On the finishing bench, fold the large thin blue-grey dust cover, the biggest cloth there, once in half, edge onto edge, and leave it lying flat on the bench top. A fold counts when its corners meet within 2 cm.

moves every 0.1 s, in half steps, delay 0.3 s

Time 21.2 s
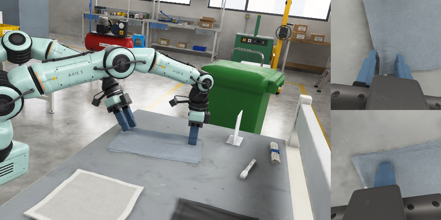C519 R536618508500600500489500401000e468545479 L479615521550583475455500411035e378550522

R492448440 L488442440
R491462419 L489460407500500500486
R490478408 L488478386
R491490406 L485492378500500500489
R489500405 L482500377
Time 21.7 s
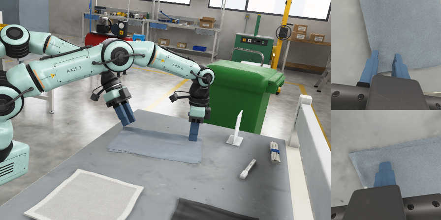C519 R535611502500600500489500401000e466536475 L477607516550583475455500411020e375541521

R488506409 L477510381500500500492
R490512412 L477518385
R489518423 L478528397
R492524436 L481538410
R492524453 L486536435
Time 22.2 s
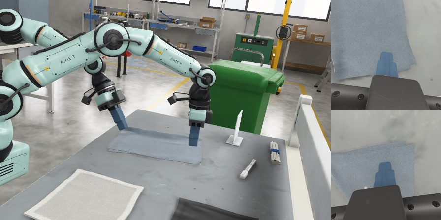C519 R533610484500600500489500401000e464526467 L474606493550583475455500410000e375530513

R496516473 L490526462
L496514482
hold
hold
hold
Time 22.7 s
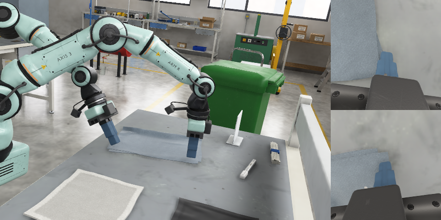C519 R532614473500600500489500401000e464524463 L471612478550583475455500410000e377528507

R499512497 L503510495
R499524497 L504522491
R499530497 L504528491
R501528498 L503528495
R503518499
R506510501500498500500 L498510499
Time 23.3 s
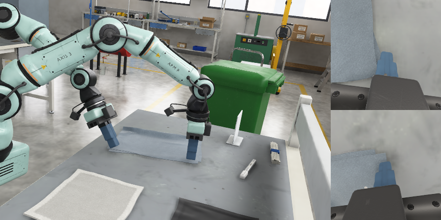C519 R531616473500600500489500401000e465525464 L471614477550583475455500410000e378529506

R507506504500496500500
R511506505500494500500
R510506507500494500500
R512506508500494500500
R512506508500494500500
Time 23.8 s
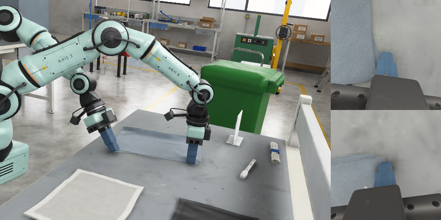C519 R532618473500600500490500400000e466527464 L471616477551583475455500410000e379530506

R512506508500494500500
hold
hold
hold
hold
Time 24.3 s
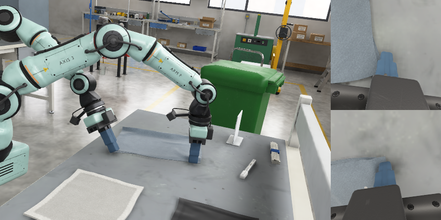C519 R534618475500600500495500400000e467529464 L471616477551583475455500410000e379530506

R497482496500500500510 L497482501499500502510
R494458490500500500517 L495458502499500502517
R486430475 L487430504
R475412461500500500517 L475412505500500500517
R467402450 L468404506
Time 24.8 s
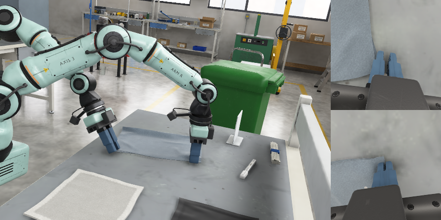C519 R534617475500600500495500400017e466528464 L471615477550583475455500410017e378529506

R462400443500500500516 L462402508500500500516
R459398439 L462400508
R459402439 L462404508
R469428455 L470430505
R482460473499500502500
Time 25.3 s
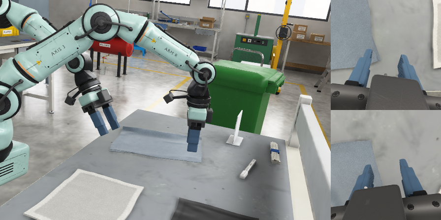C519 R528598465500600501495501400050e458515458 L465596478550583475456500410050e369518507

R494486490
hold
hold
hold
hold
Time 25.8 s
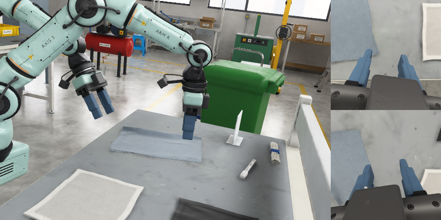C519 R524589460500600500495500400050e453509455 L462588479550583475456500410050e363513508

hold
hold
hold
hold
hold
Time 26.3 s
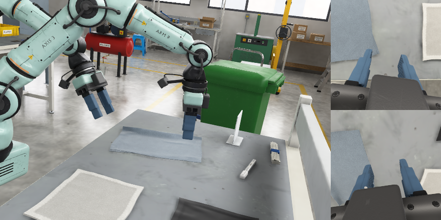C519 R524589460500600500495500400050e453509455 L462588479550583475455500410050e363513508

hold
hold
hold
hold
hold
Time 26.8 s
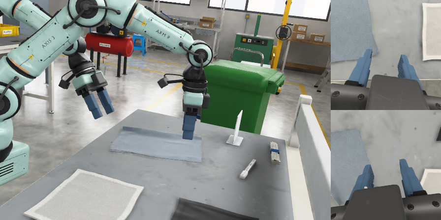C519 R524589460500600500495500400050e453509455 L462588479550583475455500410050e363513508

done
